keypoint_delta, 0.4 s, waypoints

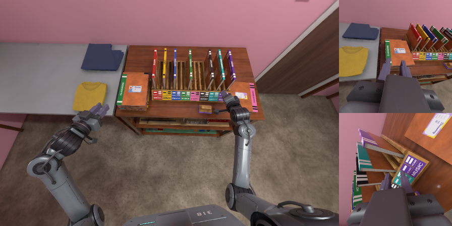R 337 672 384, -2 53 85, 56 71 -42, 28. L -317 534 238, 22 44 87, 97 0 -24, 28. Base. Camera 789, 0 93 36, 100 0 0

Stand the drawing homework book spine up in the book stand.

R635555481518463514485480517 L500500500 B500500500
